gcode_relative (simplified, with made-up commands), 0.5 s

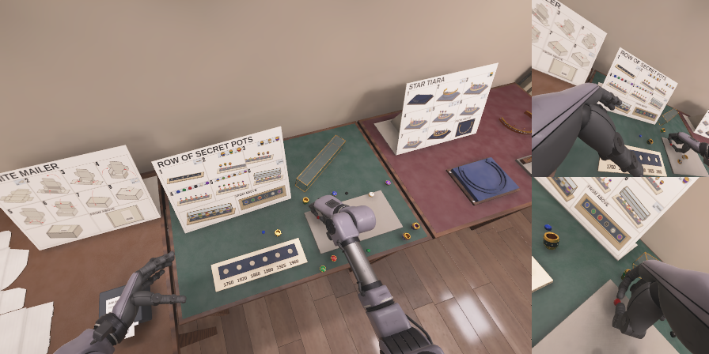R 471 -303 21, 0 0 -100, 97 25 0, 0, tips 15 36 108, 22 57 109, 5 43 65, -12 41 58, -27 39 53. L 369 170 237, 9 -90 -43, -95 -20 22, 96, tips 15 12 123, 26 -105 124, 5 -106 125, -16 -106 122, -40 -102 103. Base. Head -17 60. Camera 224 -20 877, 48 -15 -87, -30 -96 0

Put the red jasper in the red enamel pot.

T1 G91 G1 X-79.2 Y-47.2 Z21.0 A-0.1 B-0.1 C-12.1 S0.0
T1 M100 (middle) 0.0 0.5 -0.9
T1 M100 (ring) -0.2 1.6 -2.0
T1 M100 (little) -0.2 0.7 -1.0
